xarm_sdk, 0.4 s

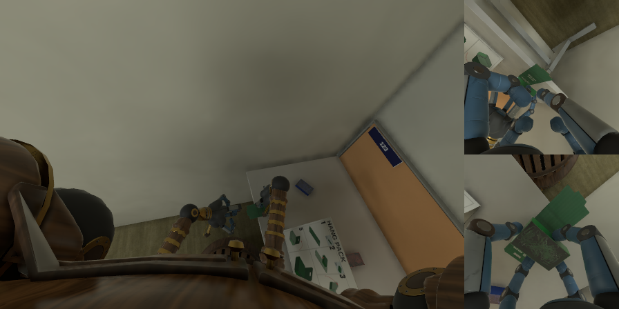R 429 -133 63, 0 0 -100, 90 43 0, 90, tips 0 -60 179, 41 0 178, 1 49 179, -31 0 174. L 330 48 100, 30 -64 -70, -31 63 -71, 14, tips 0 0 179, 34 0 132, 0 -34 132, -34 0 132. Base. Camera 99 15 1088, 51 10 -85, 20 -98 0
right.set_servo_cartesian([429.5, -132.6, 63.2, -179.7, -0.1, 115.3])
right.set_gripper_position(392)
right.move_thumb(0.0, -60.3, 178.8)
right.move_index(40.6, -0.2, 178.0)
right.move_middle(0.6, 49.4, 179.1)
right.move_ring(-31.2, 0.2, 174.4)
left.set_servo_cartesian([329.5, 47.6, 100.1, -134.7, -0.3, -154.5])
left.set_gripper_position(61)
left.move_thumb(0.0, -0.2, 178.5)
left.move_index(34.4, 0.1, 131.9)
left.move_middle(0.3, -33.8, 132.2)
left.move_ring(-34.5, -0.1, 132.0)
base.move(0.0, 0.0, 0.0)

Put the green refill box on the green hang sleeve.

right.set_servo_cartesian([430.9, -135.3, 35.3, -179.7, 0.0, 115.3])
right.set_gripper_position(327)
right.move_thumb(0.0, -46.1, 175.4)
right.move_index(30.4, 0.7, 174.8)
right.move_middle(3.9, 28.4, 172.9)
right.move_ring(-29.0, 0.1, 173.3)
left.set_servo_cartesian([329.5, 47.8, 100.1, -134.8, -0.3, -154.5])
left.move_index(34.1, -0.1, 132.4)
left.move_middle(0.3, -33.9, 132.1)
left.move_ring(-33.9, -0.1, 131.6)
base.move(-0.1, 0.0, 0.0)
